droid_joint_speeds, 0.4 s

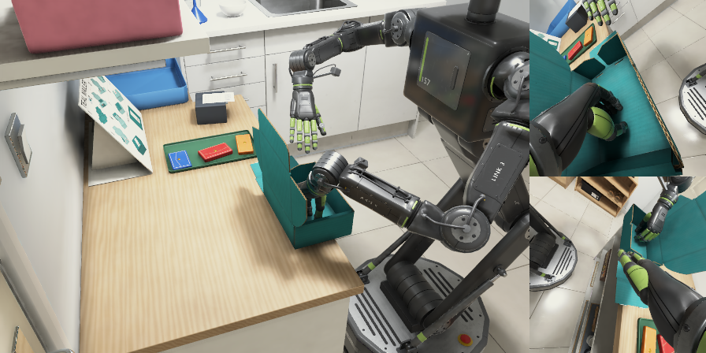R joints 2 70 -13 124 86 -68 -41, 324 -277 880, -1 -11 -99, 28 95 -11, 30, tips 55 104 74, 27 144 97, 5 154 101, -17 145 98, -40 121 88. L joints 39 22 -51 95 59 -76 -31, 431 23 820, -1 10 -99, -15 98 10, 24, tips 15 -28 124, 20 -66 126, 4 -67 125, -13 -66 121, -27 -69 109. Torso joints 436. Base. Camera 802 831 1589, -23 -78 -59, -95 31 -3

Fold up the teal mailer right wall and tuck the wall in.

[-1.41, -0.02, 0.99, 0.06, 0.11, 0.63, -0.24, 0.69, 0.000, 0.000, 0.000, 0.000, 0.000, 0.000, 0.000, 0.000, 0.000, 0.000, 0.000, 0.000, 0.000, -0.001, 0.001, 0.00, 0.00, 0.00, 0.01, 0.00, 0.00, 0.00, 0.73, 0.000, 0.000, 0.000, 0.003, -0.001, -0.001, 0.000, 0.000, 0.000, 0.000, 0.000, 0.000, 0.000, 0.000, 0.000, -0.002, 0.000, 0.000, 0.000]
